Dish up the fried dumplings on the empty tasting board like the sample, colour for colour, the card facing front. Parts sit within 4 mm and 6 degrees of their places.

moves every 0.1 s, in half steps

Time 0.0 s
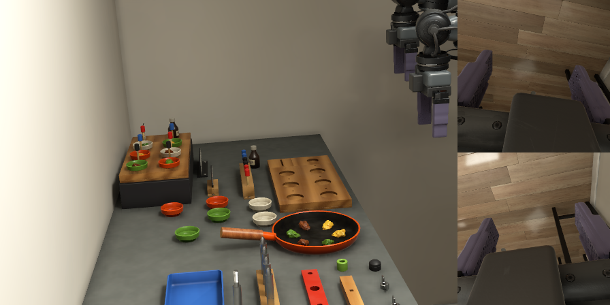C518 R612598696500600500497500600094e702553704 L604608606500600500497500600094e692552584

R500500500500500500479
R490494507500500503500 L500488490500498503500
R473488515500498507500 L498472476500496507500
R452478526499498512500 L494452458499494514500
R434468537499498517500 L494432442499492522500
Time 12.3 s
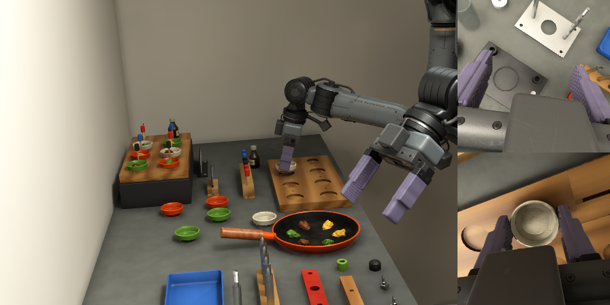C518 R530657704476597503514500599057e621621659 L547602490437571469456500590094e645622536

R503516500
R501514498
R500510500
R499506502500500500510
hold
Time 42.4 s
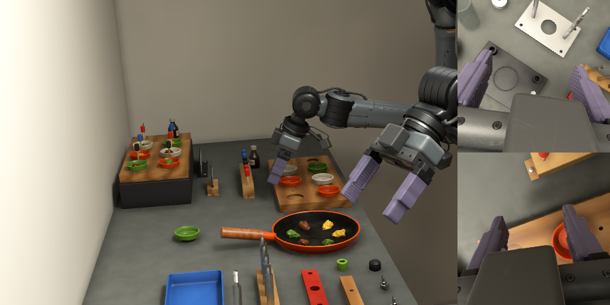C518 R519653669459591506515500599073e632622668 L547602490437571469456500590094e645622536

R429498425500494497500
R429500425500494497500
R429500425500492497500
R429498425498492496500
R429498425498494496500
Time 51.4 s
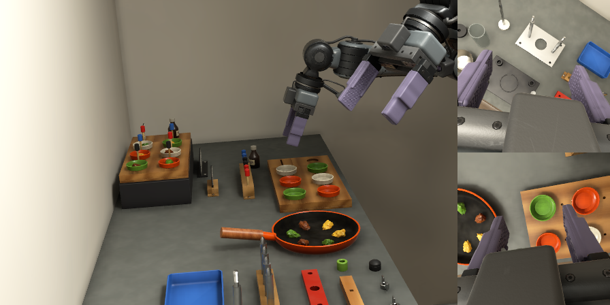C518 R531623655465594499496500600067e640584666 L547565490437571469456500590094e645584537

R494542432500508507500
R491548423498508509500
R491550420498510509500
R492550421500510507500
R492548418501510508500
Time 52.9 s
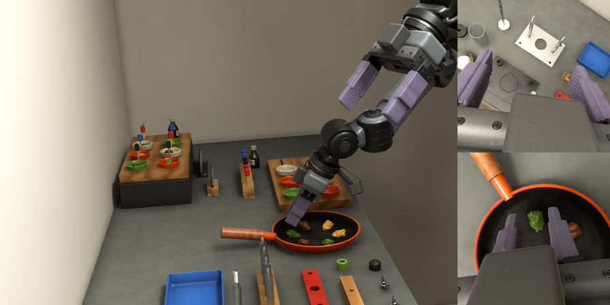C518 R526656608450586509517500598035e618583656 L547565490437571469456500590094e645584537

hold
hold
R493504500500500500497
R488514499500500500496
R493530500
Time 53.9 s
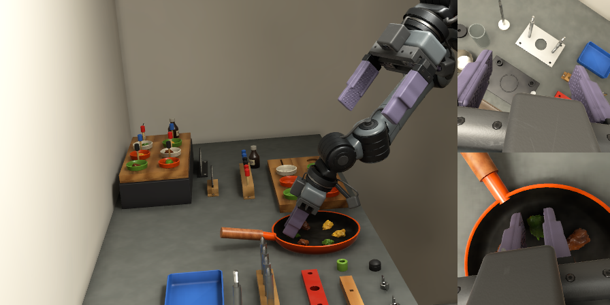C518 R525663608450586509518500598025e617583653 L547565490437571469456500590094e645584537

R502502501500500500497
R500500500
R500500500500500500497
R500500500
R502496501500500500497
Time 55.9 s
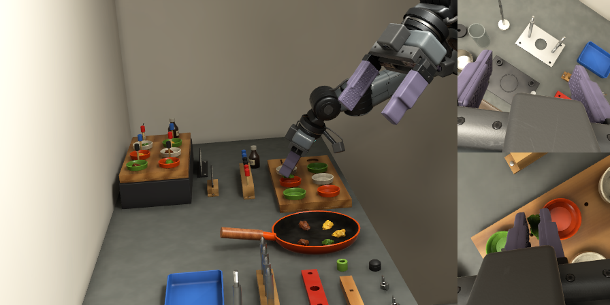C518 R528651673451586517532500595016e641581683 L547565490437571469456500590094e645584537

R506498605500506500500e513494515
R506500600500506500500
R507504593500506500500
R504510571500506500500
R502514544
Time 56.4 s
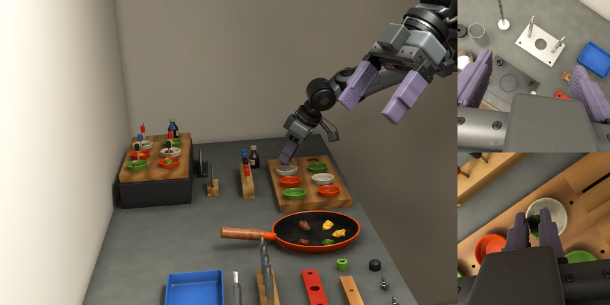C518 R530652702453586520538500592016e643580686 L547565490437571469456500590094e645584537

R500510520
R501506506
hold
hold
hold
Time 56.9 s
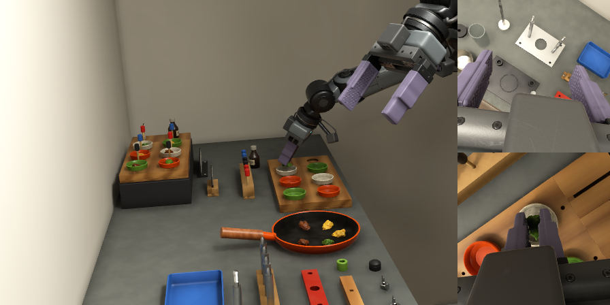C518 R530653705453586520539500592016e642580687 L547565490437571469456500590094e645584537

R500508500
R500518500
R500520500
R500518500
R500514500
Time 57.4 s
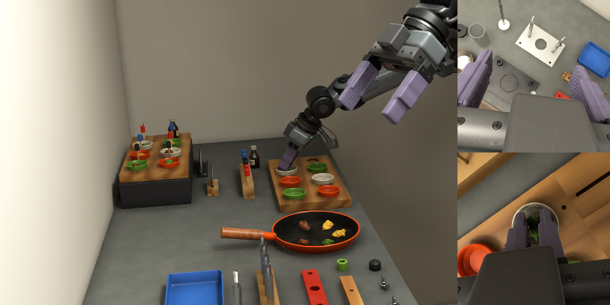C518 R530658705453586520539500592016e641580686 L547565490437571469456500590094e645584537

R500510500500500500506
hold
hold
hold
hold
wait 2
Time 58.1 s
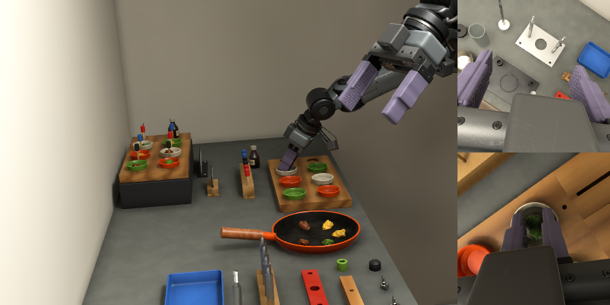C518 R530659705453586520539500592022e640580686 L547565490437571469456500590094e645584537

hold
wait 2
R500496500
R500490500
R500480500
R500474497
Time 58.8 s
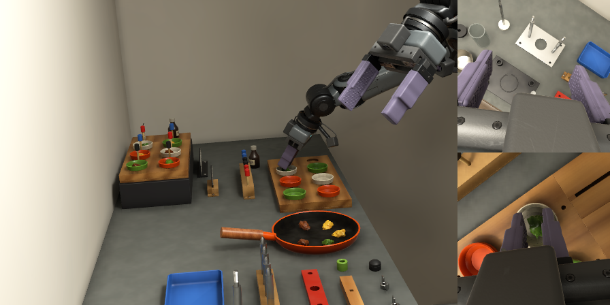C518 R530655705453586520539500592022e641580686 L547565490437571469456500590094e645584537

R505476481
R510482460500498500513
R515490431500496500500
R520496412500496500500
R524502400500494500500
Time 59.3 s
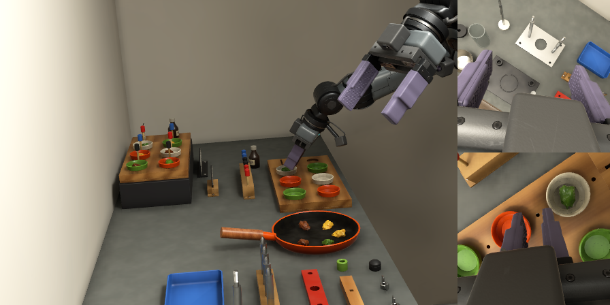C518 R534652688452586519536500593022e646580684 L547565490437571469456500590094e645584537

R524502395500494500500
R522502396500494500500e504500495
R522502396500494500500
R522502399500496500500
R524502395500496500500
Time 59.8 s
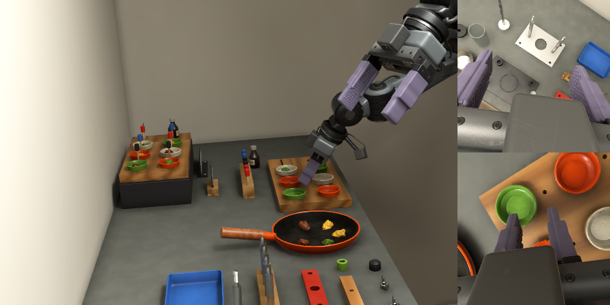C518 R540652662451586516532500595033e647580681 L547565490437571469456500590094e645584536

R523502397500494500500
R522502399500494500500
R523502397500494500500
R522502396500494500500
R523502397500496500500
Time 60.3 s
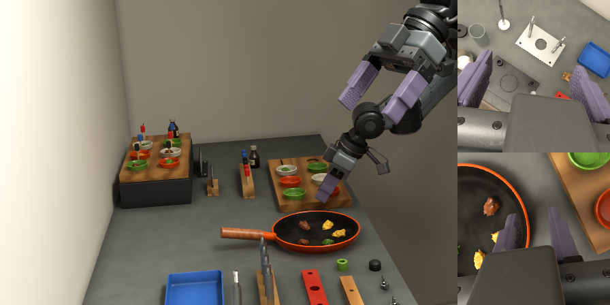C518 R547653633450586513526500597035e643583670 L547565490437571468456500590094e645584536

R523502397500496500500e480506444
R521502400500494500500
R519504409500494500500
R518512431
R512516454498498499500
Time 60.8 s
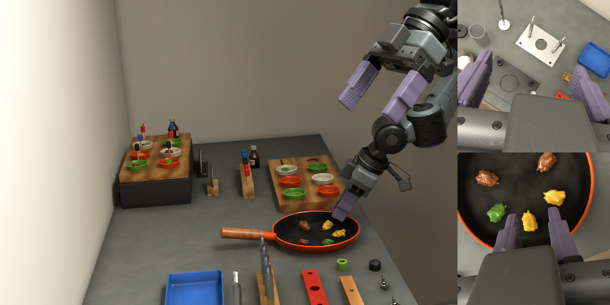C518 R553654607450586511522500598035e639583655 L547564490437571468456500590094e645584536

R506510479
R501504496
hold
hold
R494506501500500500497
R492514501500500500496
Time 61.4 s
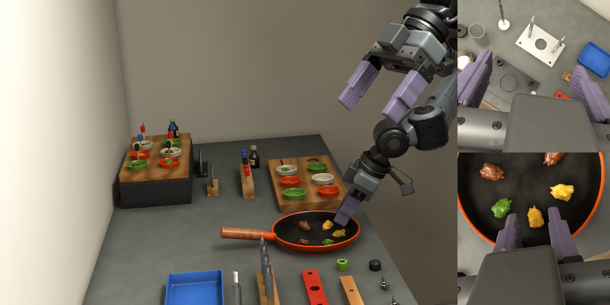C518 R553656605450586511521500598035e639583653 L547565490437571469456500590094e645584537

R494530501
R497540500
R500528500500500500497
R500510500
R500502500500500500497
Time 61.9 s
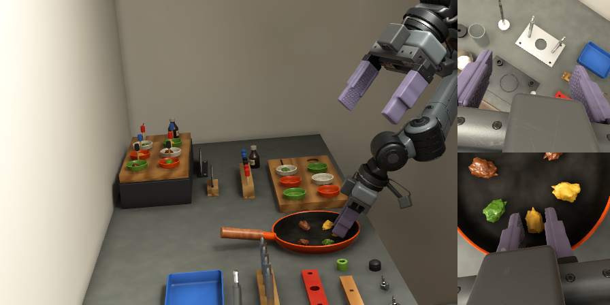C518 R552663605450586511522500598028e637583651 L547565490437571469456500590094e645584537

hold
R500500500500500500497
hold
R500500500500498500497
hold
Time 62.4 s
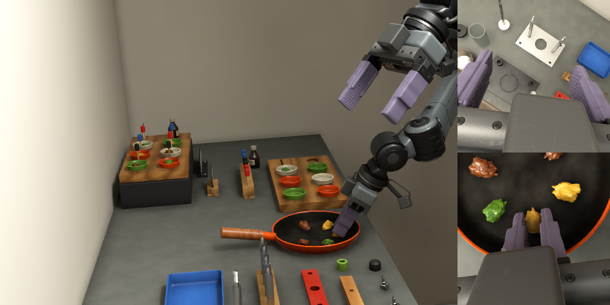C518 R552663605450586511521500598019e637583651 L547565490437571469456500590094e645584537

R499500502500500500497
R499496502
R498480506500500500497
R498462516
R490454540e504504541
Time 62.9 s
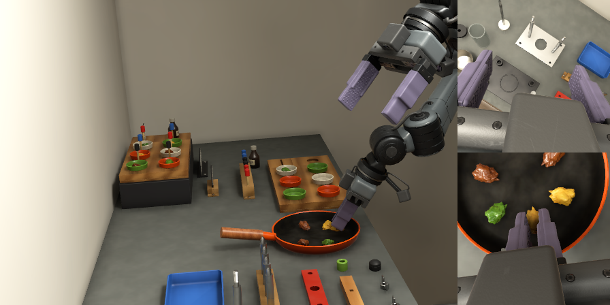C518 R552659606450586510521500598014e638583653 L547565490437571469456500590094e645584537

R481458564
R477472583
R475484592500498500500
R474492596500498500503
R474496596
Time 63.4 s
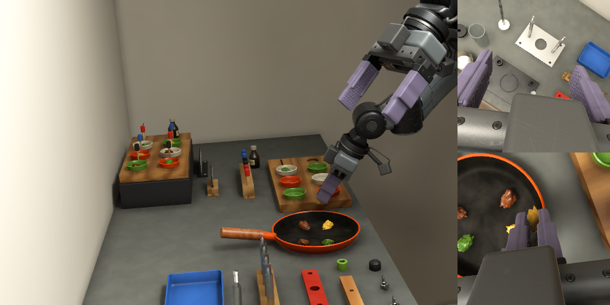C518 R545652629450586510520500598014e642583670 L547565490437571469456500590094e645584537

R473498595
R473498595
R476498595500498500497
R476500595
R473498595e507492528
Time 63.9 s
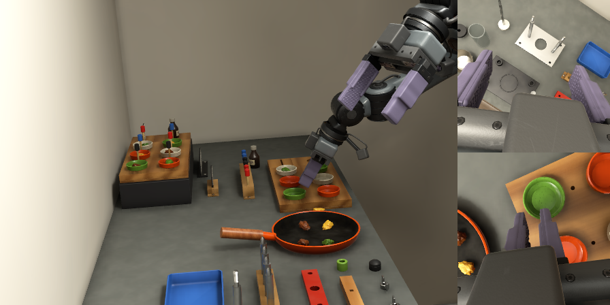C518 R539651653450586510519500598017e646581681 L547565490437571469456500590094e645584537

R473498595
R475500592
R478504581
R484508561
R488514539
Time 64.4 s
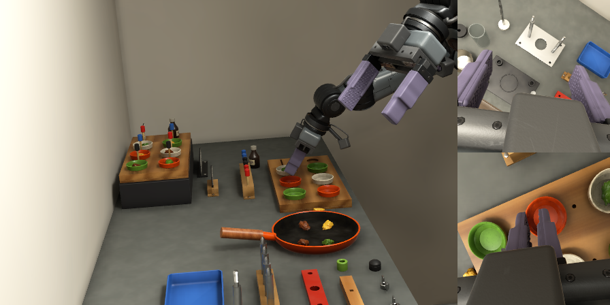C518 R531652679450586510519500598014e645580685 L547565490437571469456500590094e645584537

R494512518
R499506504500498500503
hold
hold
R500500500
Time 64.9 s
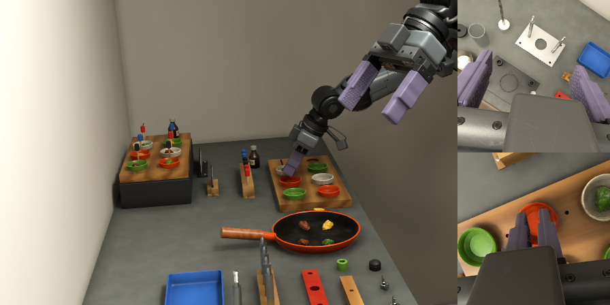C518 R531654681450586509518500598014e644580685 L547565490437571469456500590094e645584537

R500500500502500501503
hold
hold
hold
Re497498510
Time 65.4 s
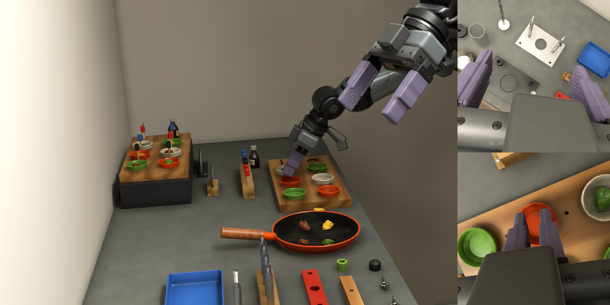C518 R530654681449586510518500598017e644580685 L547565490437571469456500590094e645584537

Re493494525
Re492490534
R500498500498498499524e492490534
R501496496498494499500e497492523
R502492491500486497500
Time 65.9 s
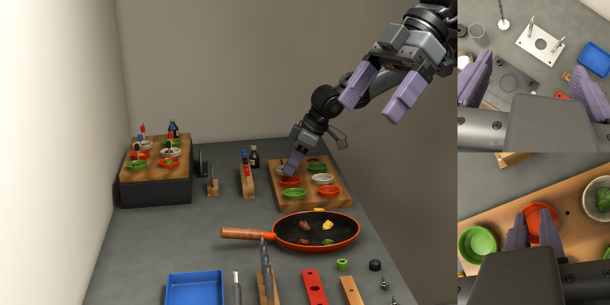C518 R531653680450586507515500599017e643578693 L547565490437571469456500590094e645584537

R505492484499474492500
R507494478498464486500
R509498472501460483500
R513500467503460480500
R514502463503462480500
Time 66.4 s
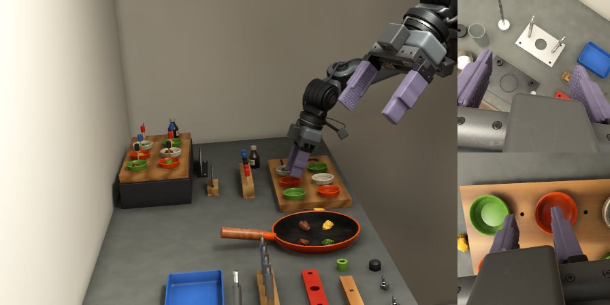C518 R533652674461592494484499599041e638578694 L547565490437571469456500590094e645584537

R513502460504462478500
R516504459507462478500
R516504459509462479500
R517504458510460477500
R516504459513462477500
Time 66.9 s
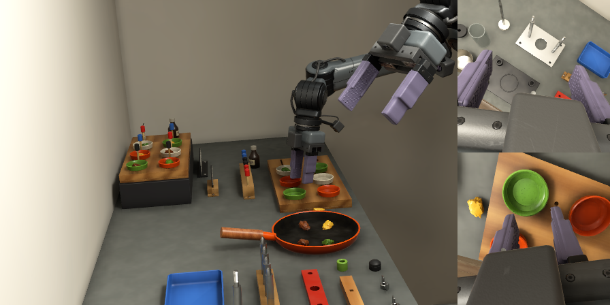C518 R538653663484598491448500586041e625580689 L547565490437571469456500590094e645584536

R515502461515462477500e445508450
R516502462517462478500e447508437
R516502462520462477500e451506435
R515504464524460478500e453502436
R514502465526462479500
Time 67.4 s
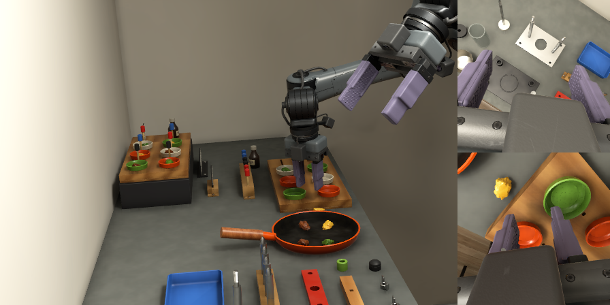C518 R542654652507599511418500558041e611581674 L547565490437571468456500590094e645584536

R513502467527462481500
R511504468531462483500
R511506473533462487500
R508506476534462488500
R506508482536462489500
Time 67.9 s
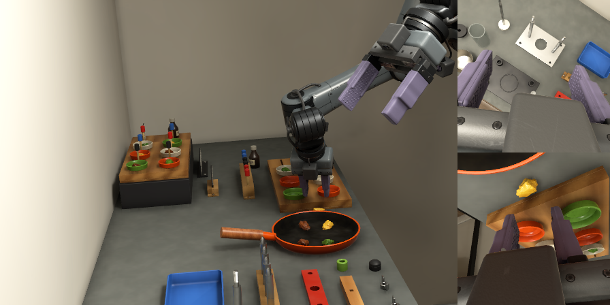C518 R545655644511591541404500527041e600579663 L547565490437571469456500590094e645584536

R503508487536462492500e445476473
R501510496535464494500e446474472
R497508500530472497500e464482478
R499506502523482500500e479488484
R500504500
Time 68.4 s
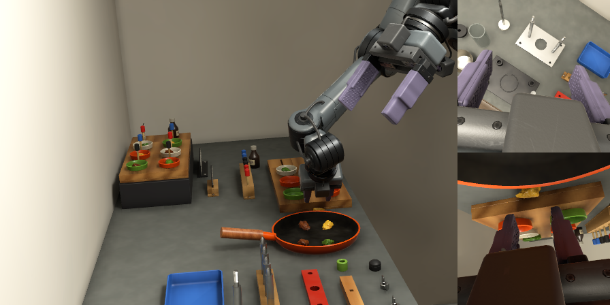C518 R545657643498573568400500497041e589573656 L547564490437571469456500590094e645584536

hold
R500500500500500500500
hold
R501504498
R503512500501500498500
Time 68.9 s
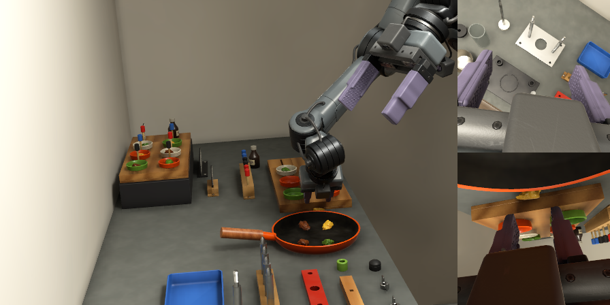C518 R545657643498573569400500497041e588573656 L547565490437571469456500590094e645584537

R505518504503500500500
R503522502
R502524504
R499520502500500500500
R497516500500500500497
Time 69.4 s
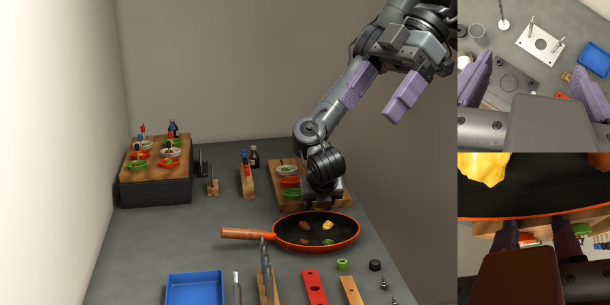C518 R546664644498572570400500497041e585571655 L547565490437571469456500590094e645584537

R500510500500500500496
R500504500
hold
R500500500500500500497
hold
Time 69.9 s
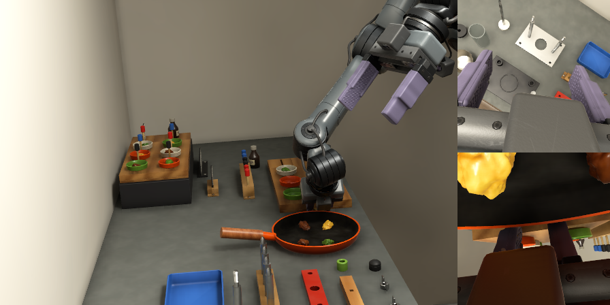C518 R546665644498572570400500497034e585571654 L547565490437571469456500590094e645584537

R500500500500500500497
hold
R500500500500500500497
hold
R500496500500500500497
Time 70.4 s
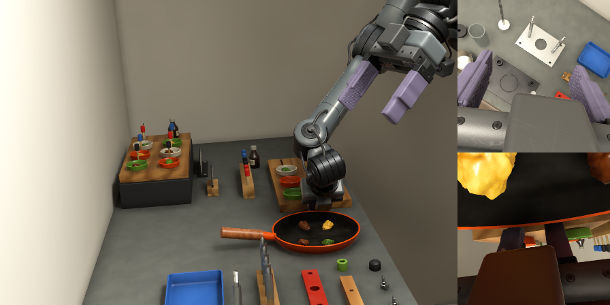C518 R546665644498571570400500497025e585571654 L547565490437571469456500590094e645584537

R500490500
R501484498498500499497
R501478496496500499500
R501478496494500501497
R500480497493500500500
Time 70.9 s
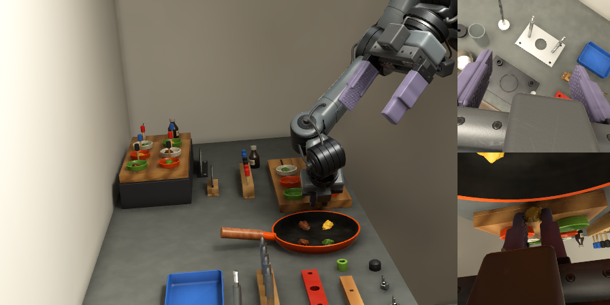C518 R546659643498574567400500497019e587572656 L547565490437571469456500590094e645584537

R501488498496500499500
R500496500499500502497
R500500500500500500500
hold
R498500499500500500505
